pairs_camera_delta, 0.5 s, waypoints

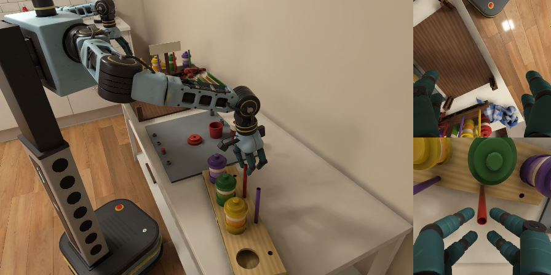R 133 84 849, 17 79 59, -42 -49 77, 19, tips 19 -18 131, 19 18 131, -19 14 131, -19 -14 131. L -448 -417 1407, 5 81 59, -100 -1 9, 112, tips 19 66 131, 19 -66 131, -19 -66 131, -19 66 131. Base. Camera 707, -5 -83 -55

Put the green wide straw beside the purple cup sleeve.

R: position x=-3 y=-39 z=-19 grip=+4 thumb thumb_x=+0 thumb_y=-2 thumb_z=+0 index index_x=+0 index_y=+2 index_z=+0 middle middle_x=+0 middle_y=+5 middle_z=+0 ring ring_x=+0 ring_y=-5 ring_z=+0 | L: position x=+0 y=+0 z=+0 | base forward=+0 left=+0 turn_left=+0.0
